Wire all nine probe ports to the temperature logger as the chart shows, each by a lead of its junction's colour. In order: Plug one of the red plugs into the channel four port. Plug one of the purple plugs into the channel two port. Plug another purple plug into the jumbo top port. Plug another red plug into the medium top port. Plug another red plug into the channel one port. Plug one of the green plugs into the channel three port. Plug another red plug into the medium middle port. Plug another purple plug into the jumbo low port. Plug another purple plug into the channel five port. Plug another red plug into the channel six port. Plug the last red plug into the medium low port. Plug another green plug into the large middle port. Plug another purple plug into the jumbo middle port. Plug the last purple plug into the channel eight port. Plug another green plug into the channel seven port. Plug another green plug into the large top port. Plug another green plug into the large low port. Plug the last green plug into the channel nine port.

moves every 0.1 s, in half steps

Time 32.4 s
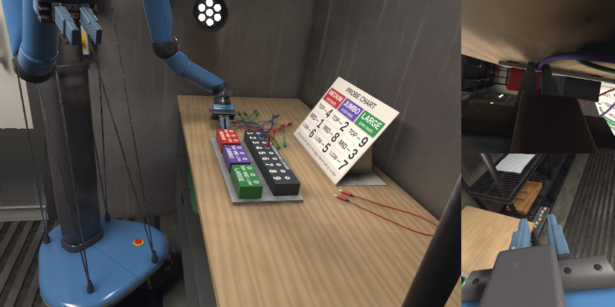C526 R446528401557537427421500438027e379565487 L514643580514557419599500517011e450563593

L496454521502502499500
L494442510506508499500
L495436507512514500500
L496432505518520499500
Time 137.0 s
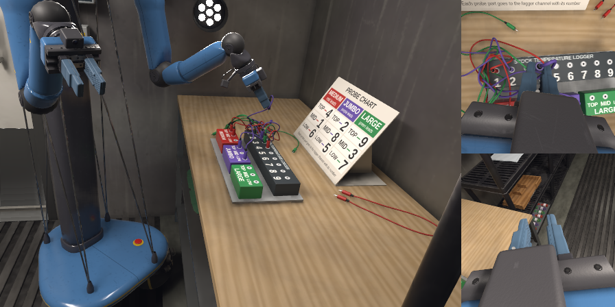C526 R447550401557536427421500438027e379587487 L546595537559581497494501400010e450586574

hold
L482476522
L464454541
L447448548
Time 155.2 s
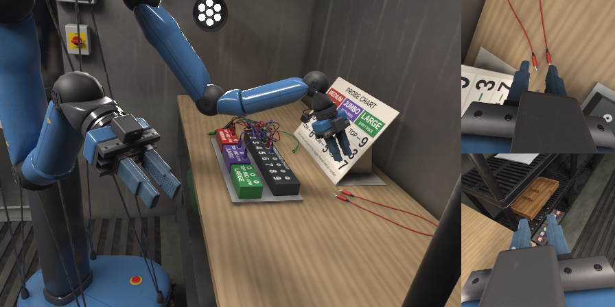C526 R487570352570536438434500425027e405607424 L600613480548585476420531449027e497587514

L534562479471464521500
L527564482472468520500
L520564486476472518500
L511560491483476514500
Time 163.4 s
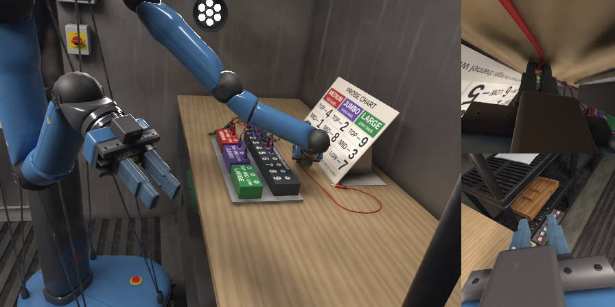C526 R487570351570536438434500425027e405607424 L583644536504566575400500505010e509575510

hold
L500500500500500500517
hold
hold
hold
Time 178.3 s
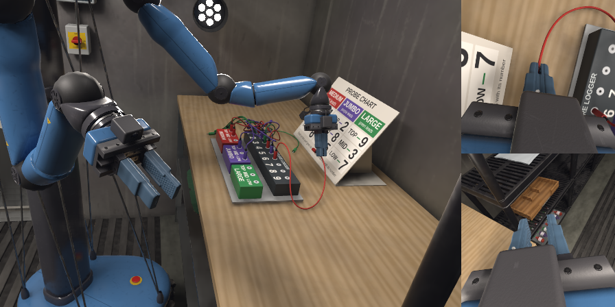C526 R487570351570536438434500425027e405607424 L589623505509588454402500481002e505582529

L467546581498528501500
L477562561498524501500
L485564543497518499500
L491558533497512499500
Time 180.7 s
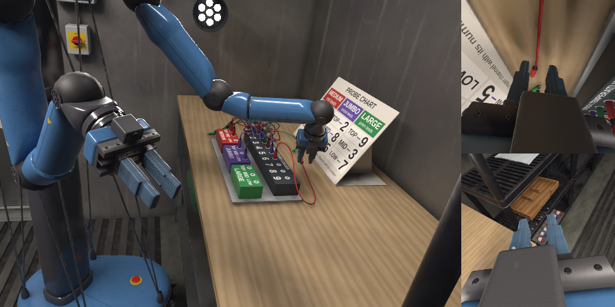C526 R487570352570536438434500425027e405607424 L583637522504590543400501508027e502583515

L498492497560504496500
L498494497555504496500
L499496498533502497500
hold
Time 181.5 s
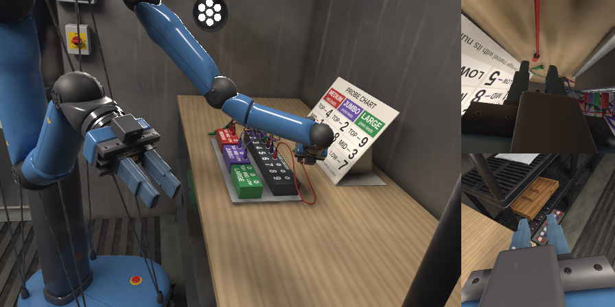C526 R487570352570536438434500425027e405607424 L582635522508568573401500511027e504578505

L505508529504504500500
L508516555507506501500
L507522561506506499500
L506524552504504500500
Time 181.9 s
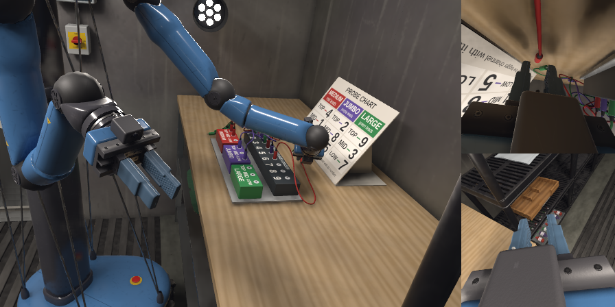C526 R487570351570536438434500425027e405607424 L584639531511565575401500514024e503580509

L505526536503504501500
L505520520502502499500
L500516509
L500508504
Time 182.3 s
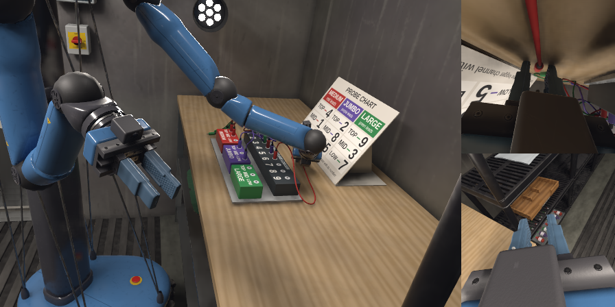C526 R487570351570536438434500425027e405607424 L585644536512564576401499516024e505580511

hold
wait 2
L500502500500500500476
hold
hold
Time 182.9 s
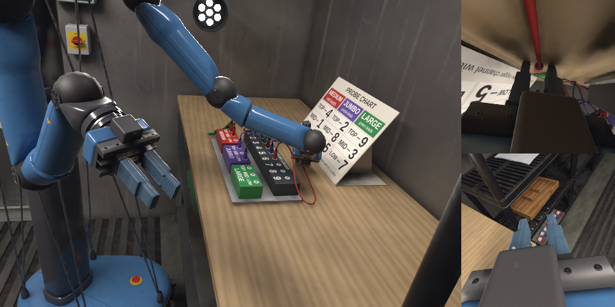C526 R487570351570536438434500425027e405607424 L585644536512564576401500516024e505580511

hold
hold
L499502503
hold
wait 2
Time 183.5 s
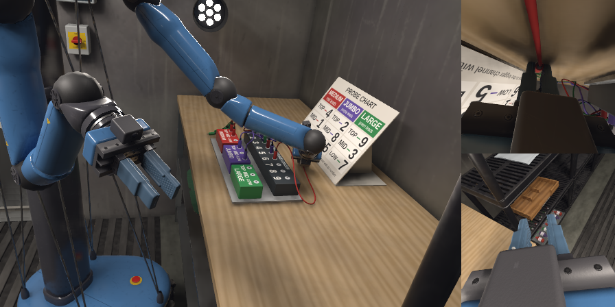C526 R487570351570536438434500425027e405607424 L585644536512564576401500516011e505580512

L498484501
L501466502
L503448501498494492500
L503434501496488484500
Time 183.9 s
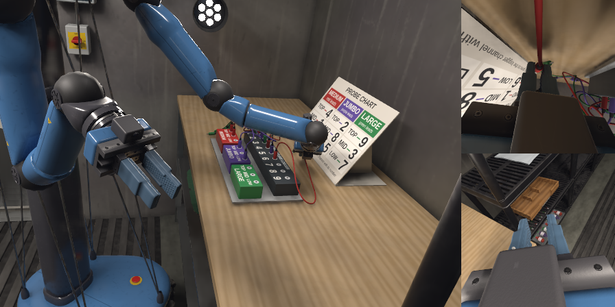C526 R487570352570536438434500425027e405607424 L585635537512565575401504513011e502582512

L503424501494480473500
L505418502491472464500
L504418502488468459500
L500420504486464455500
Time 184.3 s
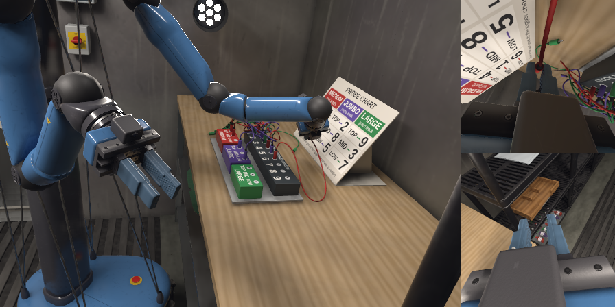C526 R487570351570536438434500425027e405607424 L586617537515567572406532491011e500585514

L491424508485462453500
L477432508484460452500
L461446508484460452500
L448460509482460453500
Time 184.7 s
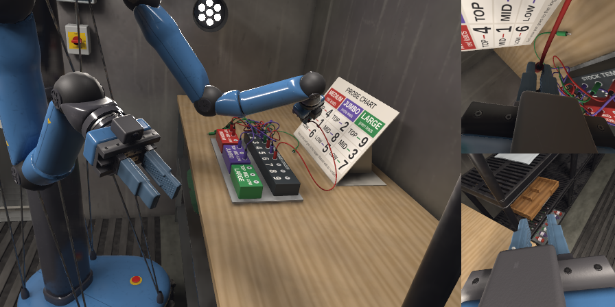C526 R487570351570536438434500425027e405607424 L581605538519570569427557463011e496588515

L439474509482460453500
L436484509481458454500
L432490506480458452500
L432494506478456453500
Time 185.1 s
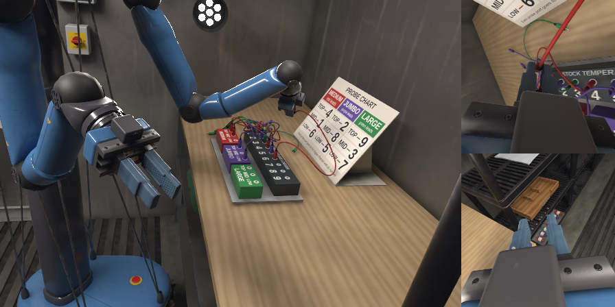C526 R487570351570536438434500425027e405607424 L565600540526572564473569433011e484596518

L431498504476456454500
L430498505476456454500
L429500504474456455500
L428502502474456455500
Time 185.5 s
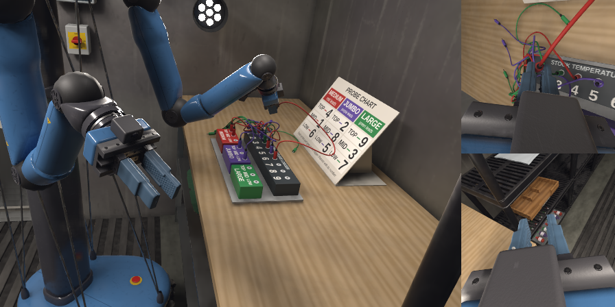C526 R487570351570536438434500425027e405607424 L550600541531574559521555419011e470602521

L425502501473458456500
L423504502474460457500
L422512500473460460500
L424522499473462465500
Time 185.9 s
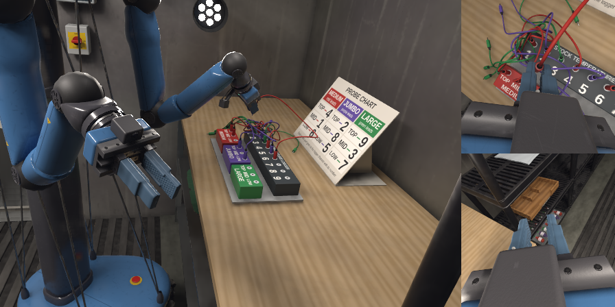C526 R487570351570536438434500425027e405607424 L532602541538575554559525423011e452607526

L433534499476466470500
L447548500478470473500
L465556499484478479500
L480554497489486485500
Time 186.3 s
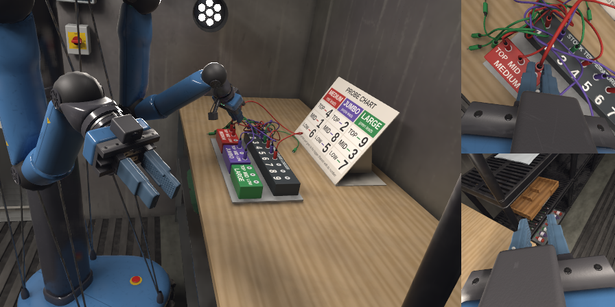C526 R487570352570536438434500425027e405607424 L522613541541576551576503435011e433607531

L490546499
L496536500497498499500
L500520500
hold
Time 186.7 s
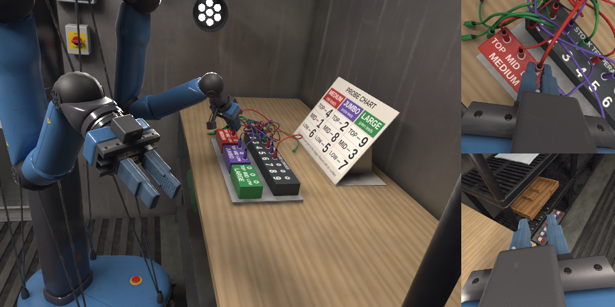C526 R487570351570536438434500425027e405607424 L521619541541576550577500437011e427606533

hold
hold
hold
L500508500
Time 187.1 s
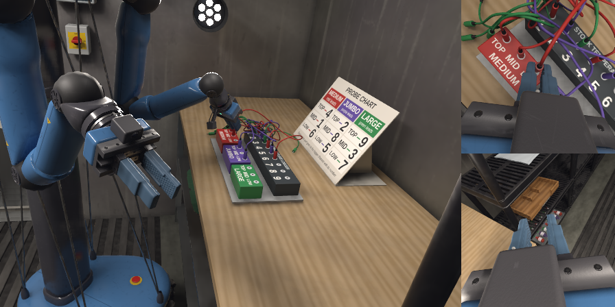C526 R487570351570536438434500425027e405607424 L521619541541576550577500436011e427606533

L500518500
L500522500
L500520500
L500516500
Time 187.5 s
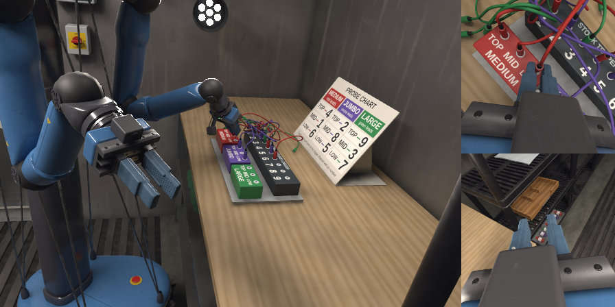C526 R487570351570536438434500425027e405607424 L521623541541576550577500437011e425606533

L500514500
L498514501
L500510500
L500504500
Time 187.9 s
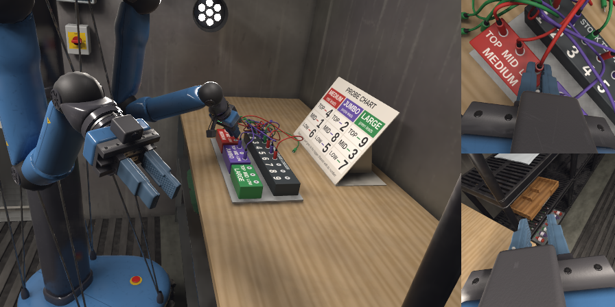C526 R487570351570536438434500425027e405607424 L521626541541576550577500436011e424605534

hold
L501502502500500500500
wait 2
L499508503
L498516501
L497522502500500504500
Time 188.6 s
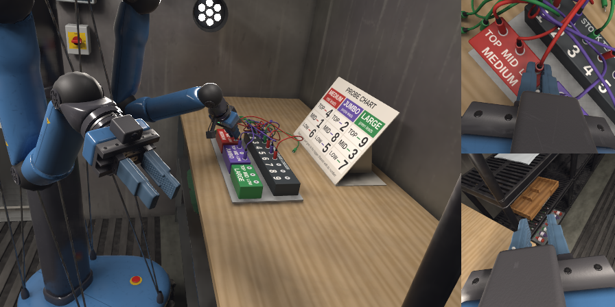C526 R487570351570536438434500425027e405607424 L521627541542576550577500436011e424605534

L497524502499500507500
L495524503
L496520505
L495516503498498508500
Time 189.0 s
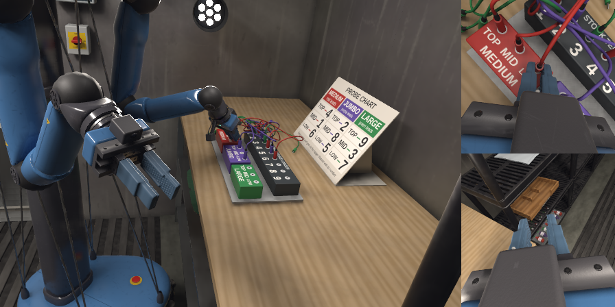C526 R487570351570536438434500425027e405607424 L521629541542575551577501436010e423605534

hold
L498510504498500504500
L499502503499500498500
L501502502
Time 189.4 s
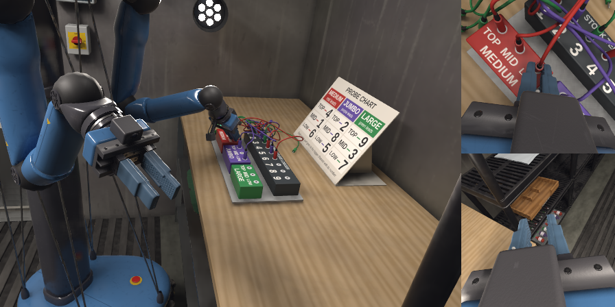C526 R487570351570537438434500425027e405607424 L521629541541576551577501436010e423605534

hold
hold
hold
L501502502500500500517
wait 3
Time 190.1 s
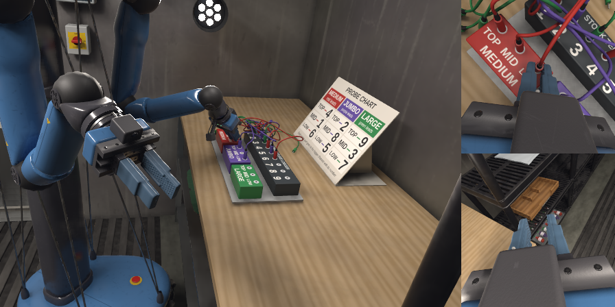C526 R487570351570536438434500425027e405607424 L521629541541576551577501436011e424605534

hold
hold
L493490492
L483472482
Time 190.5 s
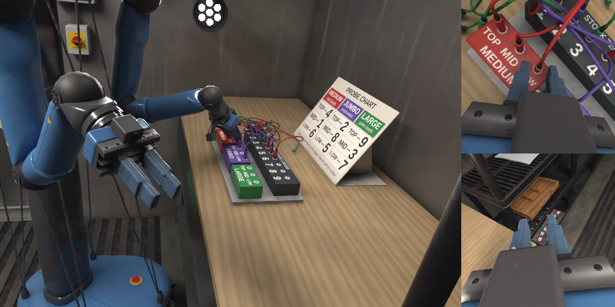C526 R487570352570536438434500425027e405607424 L521628541541576551577501436027e424605534

L484456479
L491444489498498501500
L503432498495498503500
L514422504490498503500
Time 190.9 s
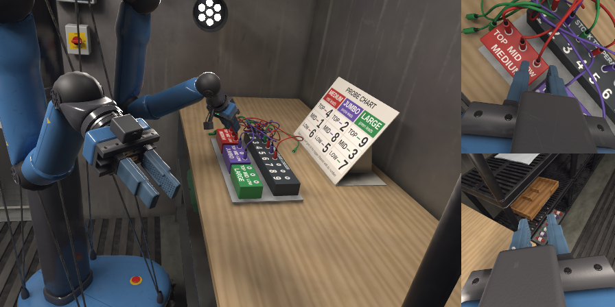C526 R487570351570536438434500425027e405607424 L519616538540577549577500437027e428606533

L528414514487498498500
L548412528487500485500
L566422539485500478500
L576438549482496480500
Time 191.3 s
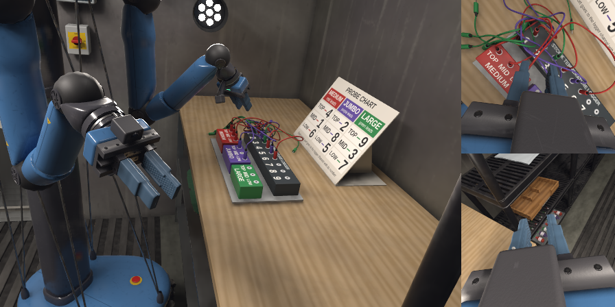C526 R487570351570536438434500425027e405607424 L529598543547578541577486438027e444607528

L580456556473490485500
L582474555464488488500
L582488552456486491500
L580498549450482494500
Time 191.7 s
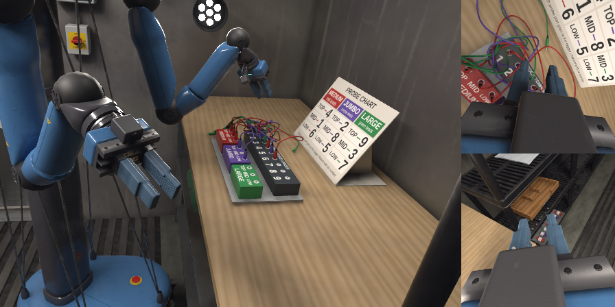C526 R487570351570536438434500425027e405607424 L547592555551582524580464451027e466604532

L574508545446480498500
L568518542445480504500
L560526537446480510500
L554532531447482516500
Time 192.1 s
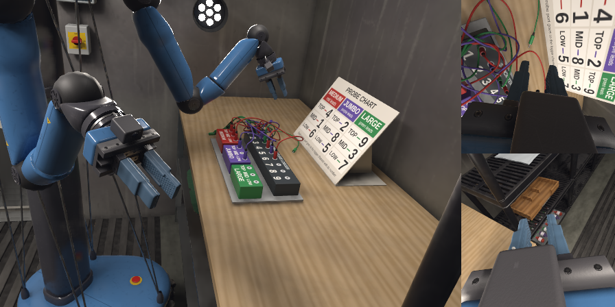C526 R487570352570536438434500425027e405607424 L562595565547588496587453482027e481597544

L550540527452484520500
L542544525457484525500
L534546520460488527500
L528546514464492530500
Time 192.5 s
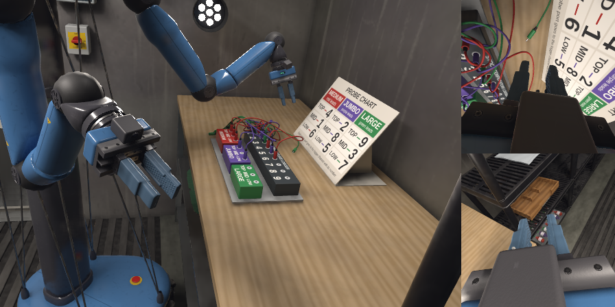C526 R487570352570536438434500425027e405607424 L572604570532590470595468505027e491588555

L521546509468494529500
L516544507472496527500
L513546506473496522500
L514550504475494517500
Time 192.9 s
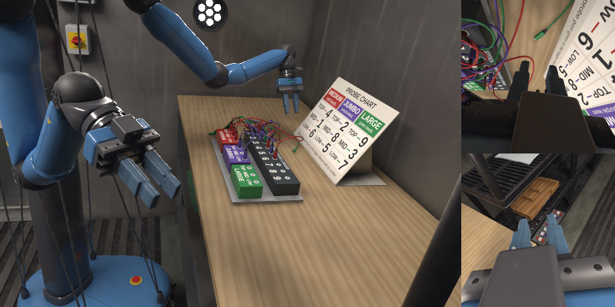C526 R487570351570536438434500425027e405607424 L576614573515585450599490514027e499578562

L514556501475488509500
L513562499477484504500
L511562499480484502500
L508558493486484499500
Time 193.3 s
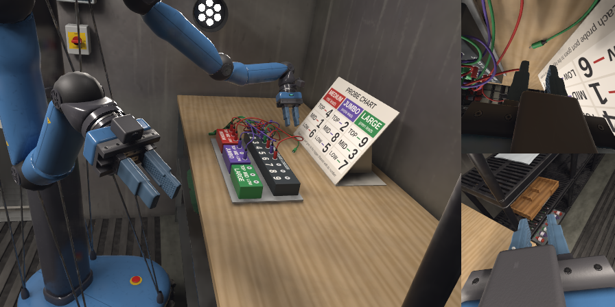C526 R487570352570536438434500425027e405607424 L579627573516576437597499524027e503572567

L504550491490488499500
L499540489493492499500
L499524494
L498512497
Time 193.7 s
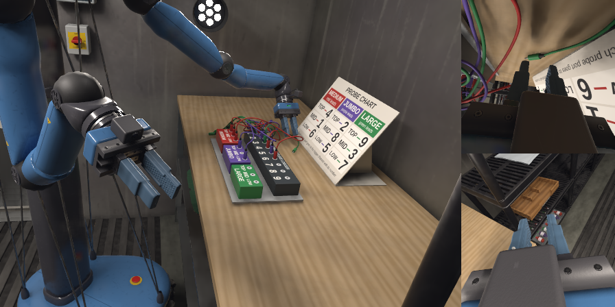C526 R487570351570536438434500425027e405607424 L579635571521572434595501531027e503571568

hold
hold
L508508473499500498514
L518516446497500499500
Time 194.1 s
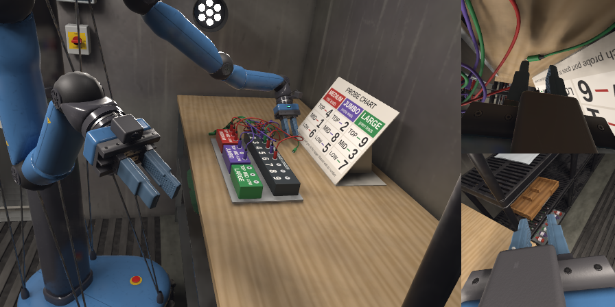C526 R487570352570536438434500425027e405607424 L580636570521572434595500531027e502572566

L518522442
L516524452499500498500
L510524465
L505520481
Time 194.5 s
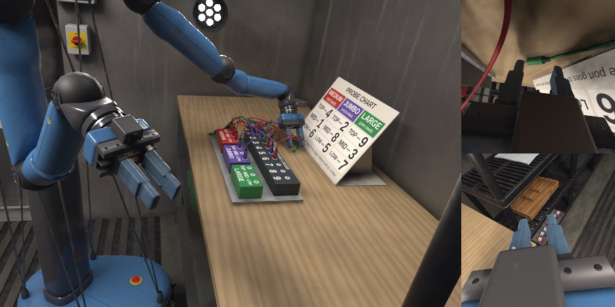C526 R487570351570537438434500425027e405607424 L583642557521571433595500530041e504573562

L502516492
L501508497
hold
hold
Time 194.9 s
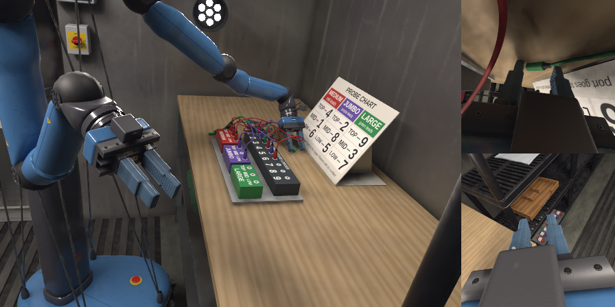C526 R487570352570536438434500425027e405607424 L584644556522571433595500531042e505572562

L500502500500500500460
hold
hold
hold
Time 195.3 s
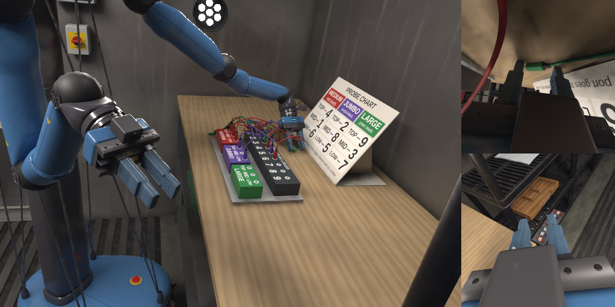C526 R487570351570536438434500425027e405607424 L584644556522571433595500530042e506572562

hold
hold
hold
hold
